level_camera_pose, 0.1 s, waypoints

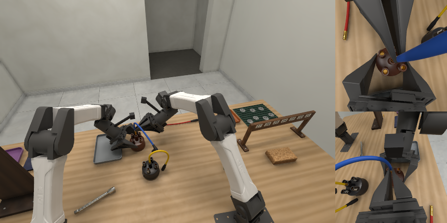R -139 537 504, -77 53 -35, -41 1 91, 6. L -146 612 499, 64 77 -4, -8 1 -100, 70. Camera 654, 0 65 76, 100 0 0
R465634376423553465459501591006 L464653375564577496492501400070

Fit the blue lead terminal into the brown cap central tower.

R465635376423553465459501591001 L464653375564577496492501400065
